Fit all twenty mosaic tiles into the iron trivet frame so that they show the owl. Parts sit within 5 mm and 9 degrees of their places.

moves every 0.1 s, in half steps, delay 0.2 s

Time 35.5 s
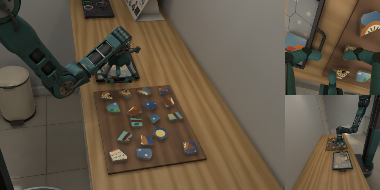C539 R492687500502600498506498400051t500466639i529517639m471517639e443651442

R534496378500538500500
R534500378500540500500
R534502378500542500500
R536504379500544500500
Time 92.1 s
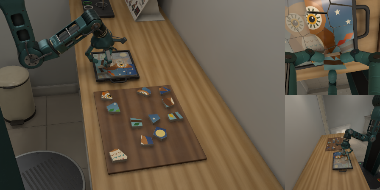C539 R468688542500600499456499410038t500473637i523513636m476514636e407657499

R482510569502488501500
R490510543502494501500
R495512520i490495495m510494494
R500510504t500506497i492496496m509495495
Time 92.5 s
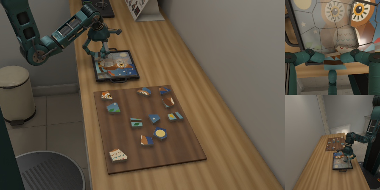C539 R463690556500600499465499406038t500473637i523513636m476514636e409657502

R501508498i492496496
R503504499i492496496
Ri492496496
R500500500
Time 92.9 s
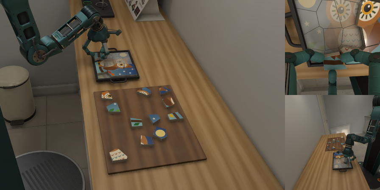C539 R463692558500600500465500406038t500473637i523513636m476514636e409657503

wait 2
R499500502
R501502503
R501506503
R500510500
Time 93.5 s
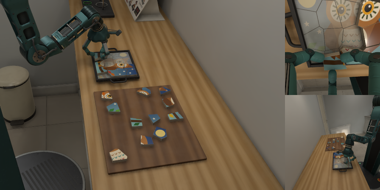C539 R463692558500600500465500406038t500473637i523513636m476514636e409657502

R499512497
R499512497
R499510497
R499508497t500505497i494497497m507496496
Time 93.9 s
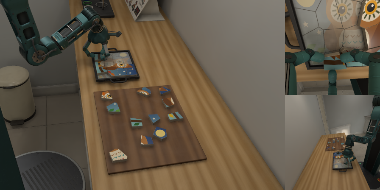C539 R463694558500600500465500406038t500473637i523513636m476514636e408657502

R499504497t500502499i498499499m502499499
Rt500499500i501500500m499500500
R500500500t500498500i501501500m499501500
Rt500497500i502501500m498501500
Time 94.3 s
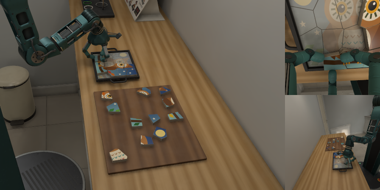C539 R463696557500600500465500406038t500472637i523513636m476514636e407657502

Rt500496500i504502500m496502500
hold
hold
hold
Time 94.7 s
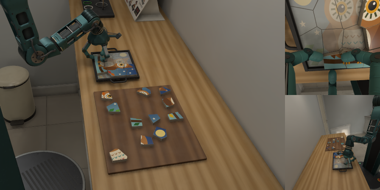C539 R463696557500600500465500406045t500469636i526515636m473516636e407657502

hold
R500488500
R502476497
R512470479500506500500
R524472456500514500500t500499501i502501501m499500501
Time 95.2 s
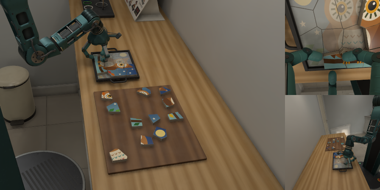C539 R463694557500600500465500406047t500468636i527516636m472516637e408657502

R539478428500524500500
R552486407500530500500t500499501
R560492394500534500500
R564492387500538500500
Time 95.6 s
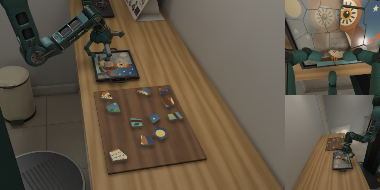C539 R468689549500600500456500410049t500467637i528516637m472516637e409657501

R567492386498538499500
R566494388497536501500
R565496385497536501500
R566498383498534499500
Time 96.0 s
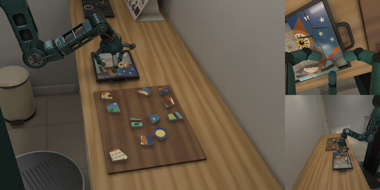C539 R483687523500600501432501427050t500467638i529517637m471517637e413656497

R569498383498532499500
R568500384498530499500
R565502385498528499500
R565504385498524499500
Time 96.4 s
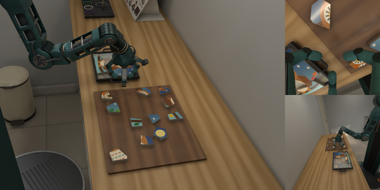C539 R498687499500600501416500446050t500467638i529517637m471517637e424654492

R567504386498522499500
R568506384498520499500
R566508383498518499500
R564508387498518499500
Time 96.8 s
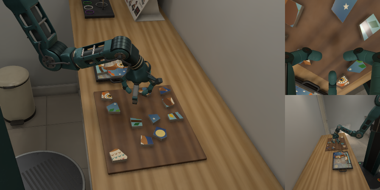C539 R512687474500600501408500462050t500467638i529517637m471517637e437648483

R561508396498514499500
R553510408498510499500
R543510430498508499500
R530510450498506499500
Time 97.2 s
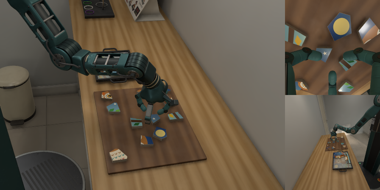C539 R526689451499600501404499473050t500467638i529517637m471517637e450636471

R518512474
R508516491
R502514501
R499508502
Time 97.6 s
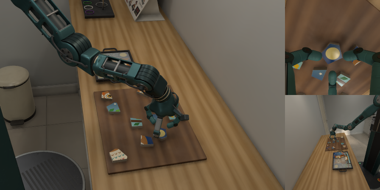C539 R531692442499600501403499476050t500467638i529517637m471517637e455630467

hold
hold
hold
R500512500
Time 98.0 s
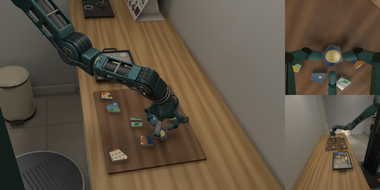C539 R531694442499600500403500476050t500467638i529517637m471517637e456630467

R500522500
R500522500
R500516500t500503499i497498499m502499499
R500510500t500505499i495497499m504497499
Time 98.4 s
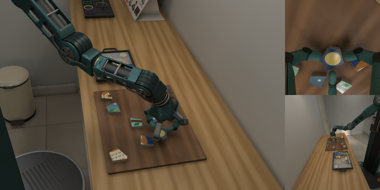C539 R531697442499600500403499476050t500467638i529517637m471517637e456629467

R500506500
Rt500498501i499500500m499500500
Rt500501499i495497497m504498498
Rt500505497i491495495m509495495
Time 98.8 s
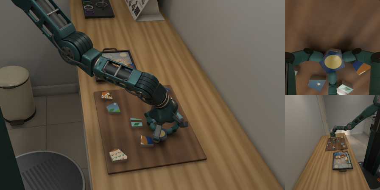C539 R531698442500600500403500476045t500470637i526515637m473516637e456629466

Rt500509496i488493493m512493494
R502500501i490494495m511494495
R502492501
R501480503498500499500
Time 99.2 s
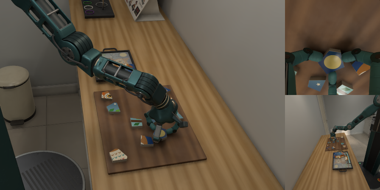C539 R531699442499600500403500476044t500469637i525515636m473515636e456629466

R500464504496496500500
R496454514491490499500
R490456536477472503500
R483466560462454505500
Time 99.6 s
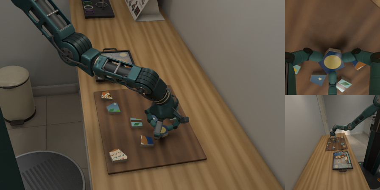C539 R531692443500600497404499473044t500469637i525515636m473515637e454632468

R478470583449436507500
R474470597441422509500
R471472602438414509500
R469476601438410509500
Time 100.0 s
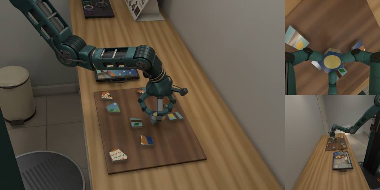C539 R527685458506593464425480437043t500469637i525514636m474515636e447642483

R469480598442408511500t500509495i492495495m509493494
R469482593443408512500i493495496m509493494
R470486592446406512500i494496497m509493495
R470488592448404513500t500510495i494496497m509493495
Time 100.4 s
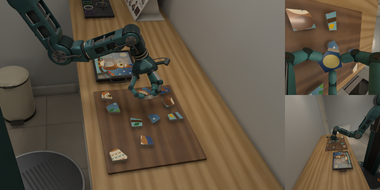C539 R520680478534572440477444420042t500468638i523513635m474515636e434650496

R470490592451404515500i494495497m509492495
R471490590451404515500i494495497m509492495
R473492587453404516500i495495497m509492495
R474494585453404516500i495495497m509492495
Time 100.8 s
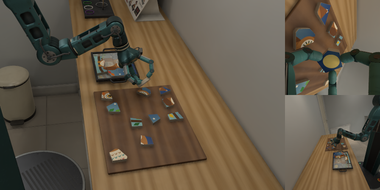C539 R515677497569556453532419451042t500468638i523513636m474515637e421654500

R474500585455402517500t500510494i495495497m508491494
R474504585456402518500i495495497m508491494
R477506584455402520500i495495497m508491494
R477508584455402520500i495495497m508491494
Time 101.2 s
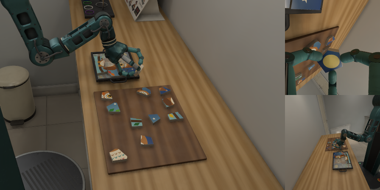C539 R509676516583555491555418513042t500468637i523513636m474515636e414656501

R478508587454402521500i495495497m508491494
R479510588454404521500i495495497m508491494
R480512591453404523500i496495497m508490494
R479514593452404525500i496495497m508490494
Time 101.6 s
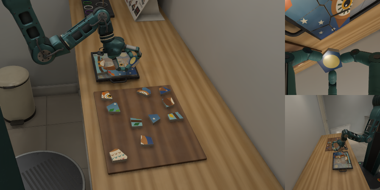C539 R504678533571567522539436566042t500468637i523513636m474515636e416655503

R478516594449404525500i496495497m508490494
R478520594449406525500i496495498m508490495
R479524593448410527500i496495498m508490495
R478524590448416527500i497495498m507490494
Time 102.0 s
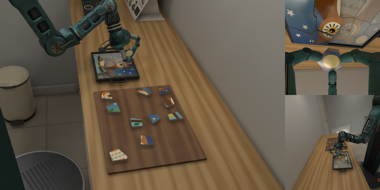C539 R498682553537587532489470595042t500468637i523513636m474515636e425652513

R481522577455428524500i497495497m507490494
R485520563464444518500i497495498m507490494
R487518544474462512500i497495498m507490494
R491514527483476508500i497495498m507489494
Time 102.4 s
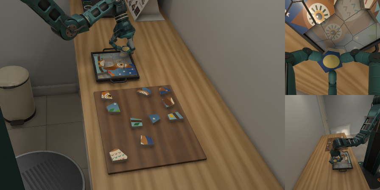C539 R493688571504600508437497577042t500468637i523513636m474515636e434640533

R495514511492488505500i497495498m507489494
R500512504i498495498m507489494
R500510500i498495498m507489494
Ri498495498m507489494
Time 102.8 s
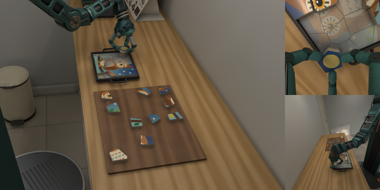C539 R491691575500600500428500570042t500468637i523513636m474515636e436637537

Ri498495498m507489494
Ri498495498m507489494
Ri498495498m507489494
Ri498495499m507489495
Ri499495499m507489495
R497502498500498500500i499495499m507489495
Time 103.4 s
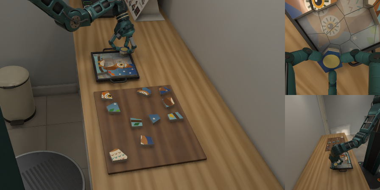C539 R491692575500600500428500570042t500468637i523513636m474515636e436637537

R493504496i499495498m507489494
R494502499500498500500t500511494i499495498m507489494
R496502500i499495498m507489494
R498506499t500510494i499495498m507489494
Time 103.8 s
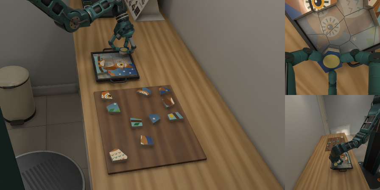C539 R491692574500600500428500569042t500468637i523513636m474515637e435638536

R498512499i499495499m508489494
R500514500i499495499m508489494
R502514501i499495499m508489494
R501510503i499495498m508489494
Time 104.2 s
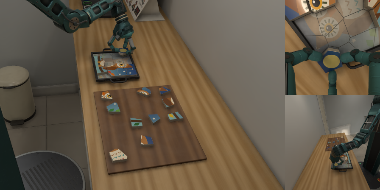C539 R490694574500600500428500569043t500468637i523513636m474515637e434638536

R502508504t500508496i499496499m506493496
R501506503t500503499i500499500m502497499
Rt500499501i501500500m499500500
Rt500498502i501501500m499501500
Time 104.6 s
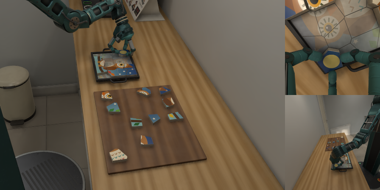C539 R491696575500600500428500569043t500468637i523513636m474515637e435637537

Rt500498502i502501500m498501500
Ri502501500
Ri502501500m498501501
Ri504502501
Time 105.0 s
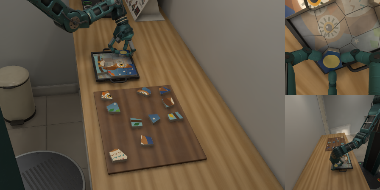C539 R491697575500600500428500569045t500466639i524514636m473516637e435638537

Rt500501499
hold
hold
R500488500
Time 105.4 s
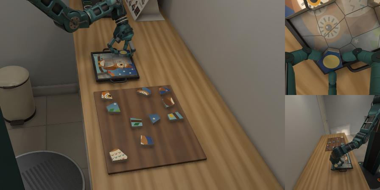C539 R491697575500600500428500569049t500467638i528516637m471517638e435638537

R501476498501502498500
R510466492509512496500
R518464483520526494500t500503498i498499499m502499499
R532464470538550488500t500502498
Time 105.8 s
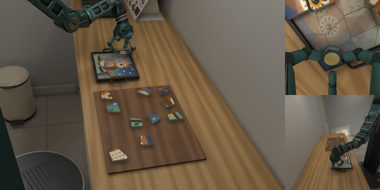C539 R491693575501600501428500570049t500467638i528516637m471517638e435638536

R541468459549568485500t500504498i495497498m506497498
R546470451554582484500t500500501i499500500m500500499
R548472447554590484500t500502499i495497498m504498498
R547476446552594487500t500499500i500500501m500500501
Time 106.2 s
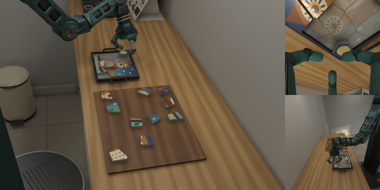C539 R498686569515595527460481590043t500470636i525515636m474515636e435642528

R546480448551596489500t500501500m501500501
R546484448549596492500
R545486445546598493500
R543490444544598496500
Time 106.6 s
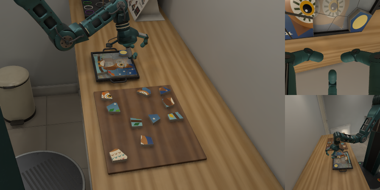C539 R511680557552576539526443578041t500471637i525514637m475514637e433648515

R540492445543598498500
R539496444544600501500
R539498444545602504500
R539500444542600507500
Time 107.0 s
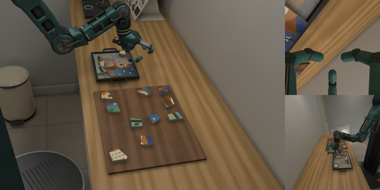C539 R520678544573567515564426521041t500471637i525514637m475514637e433649512

R538502441543600510500
R535508439544598513500
R532510440545598515500
R530512439546598521500
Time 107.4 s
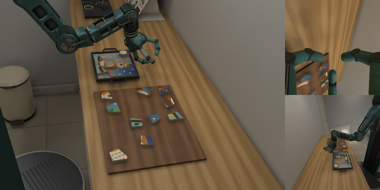C539 R528679531567572484558435451041t500471637i525514637m475514637e440645510

R530516439547596524500
R529520436549594527500
R527524437551590528500
R522528436550584530500
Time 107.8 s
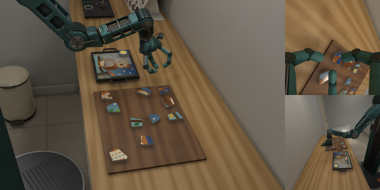C539 R534683518536589474514467407041t500471637i525514637m475514637e452639505

R519530441547576531500
R514524454537558527500
R507520469526538518500
R502520485513520510500
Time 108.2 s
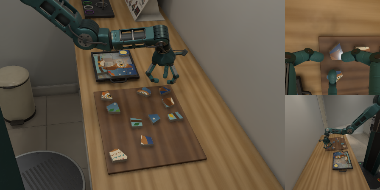C539 R538689507505600494465496407041t500471637i525514637m475514637e463629494

R500520496505506503500
R500514500
R500508500
hold
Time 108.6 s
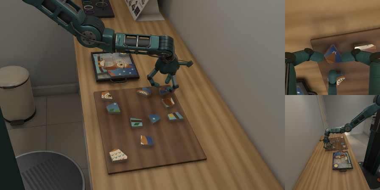C539 R538693505500600500457500410041t500471637i525514637m475514637e465627492

hold
hold
R499510502
R499520502500502500500i499500500
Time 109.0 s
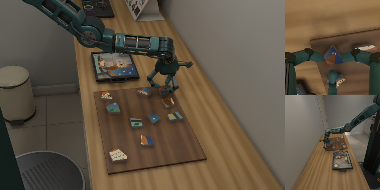C539 R538693505500600500457500410041t500471637i525514637m475514637e465627492

R499522502t500502499i496498498m503498498
R500516500t500502500i498499500m502499500
R500512500t500505500i496497500m504497500
Ri496498500
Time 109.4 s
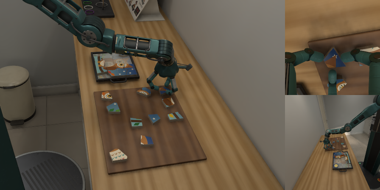C539 R538697505500600500456500410037t500472636i523513636m477513636e465626492

R500502500t500504500i496498500m504498500
Rt500500499i498499499m502499499
Rt500503497i494497496m506496496
Rt500506495i490494493m510494493
hold
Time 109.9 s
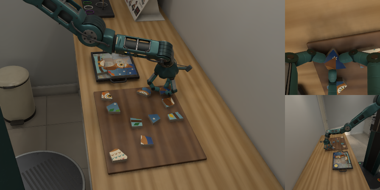C539 R538698505500600500456500410032t500475636i521512636m479512636e466626492

R500494500t500506497m510494494
R499484502t500507497i489494494m511494494
R498470503500498500500m511493493
R494460510500496500500
R476460535500482500500
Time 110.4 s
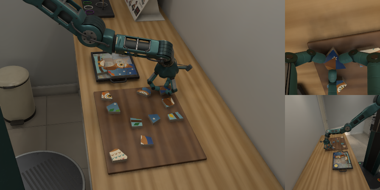C539 R538696505500600500456500410032t500475636i520512636m479512636e465627492

R457470563500466500500
R442480584499456502500
R436484594499450502500
R432490597500446500500
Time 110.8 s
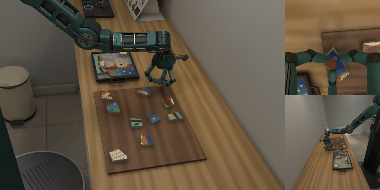C539 R533689512500600500468500405032t500475636i520512636m479512636e461631495

R433494595500446500500
R434496598501444503500
R434500598501444503500
R435504596502444501500
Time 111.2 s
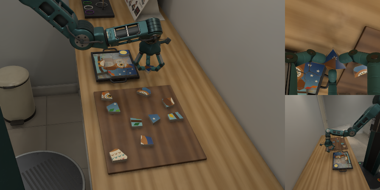C539 R517687534501600499511499401032t500475636i520512636m479512636e454637506

R437508593502446501500
R442508584500450500500
R449510572500458500500
R464512551502470501500
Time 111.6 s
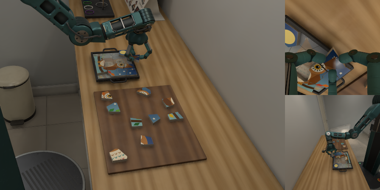C539 R505688552500600500545500411032t500475636i520512636m479512636e451638514

R478514533501480503500
R491512515
R497510505500496500500
R500506500
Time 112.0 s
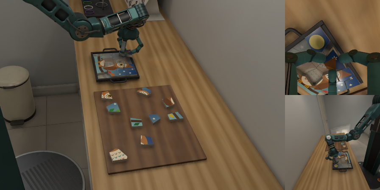C539 R496690564500600500566500425032t500475636i520512636m479512636e449636521

R500504500
hold
hold
hold
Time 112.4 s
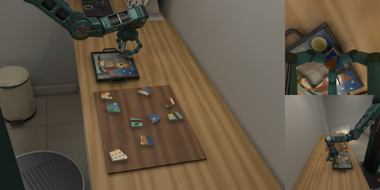C539 R496692565500600500567500426032t500475636i520512636m479512636e449636521

R499504497
R499510497
R499514497
R500512500
R502510501500500504500
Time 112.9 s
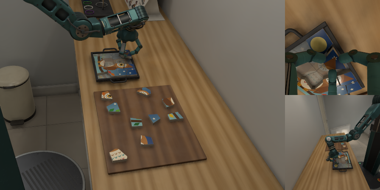C539 R496693564500600500567500426032t500475636i520512636m479512636e449637521

R501508503499500509500
R501506503500500512500
R502504501499500509500t500505497i492495495m509494495
R502502501500500504500t500502499i497498498m503498498
